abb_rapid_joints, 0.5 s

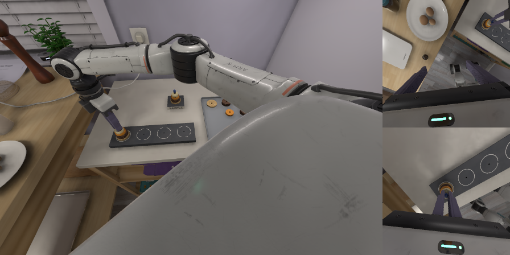R joints 86 7 -91 55 88 -87 126, 572 -45 86, 0 0 -100, -98 -22 0, 12. L joints 132 47 -110 99 119 -98 49, 428 241 317, 0 0 -100, 0 -100 0, 128. Torso joints 335. Base. Head -42 53. Camera 125 -50 516, 45 -40 -80, -67 -74 0
T_ROB_R: MoveAbsJ [86.5,6.8,-90.6,55.4,88.0,-87.0,126.0], vmax, fine, tool0;
T_ROB_R: g_MoveTo 11.5;
T_ROB_L: MoveAbsJ [132.2,47.0,-109.9,99.3,119.5,-97.6,49.4], vmax, fine, tool0;
T_ROB_L: g_MoveTo 128.0;
Set_torso [335.0];
Set_base [0.0,0.0,0.0];
Set_head [-42.0,53.0];

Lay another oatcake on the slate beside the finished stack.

T_ROB_R: MoveAbsJ [88.9,7.0,-92.3,55.8,90.8,-87.3,126.2], vmax, fine, tool0;
T_ROB_R: g_MoveTo 24.5;
T_ROB_L: MoveAbsJ [132.5,46.8,-109.7,98.9,119.7,-98.0,49.3], vmax, fine, tool0;
Set_torso [331.8];
Set_base [-0.1,0.0,0.0];
Set_head [-41.9,53.0];
